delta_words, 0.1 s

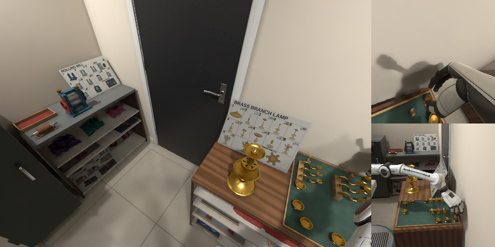R 947 718 436, -7 98 16, 99 4 16, 36, tips 21 38 177, 33 95 178, 9 95 178, -14 57 94, -31 56 84. Base. Camera 1591, 0 67 75, 100 0 0

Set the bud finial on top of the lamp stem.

R left 1 down 7 near 2 open 1t500500500i500500500m500500499r500500500l501500500 B500500500
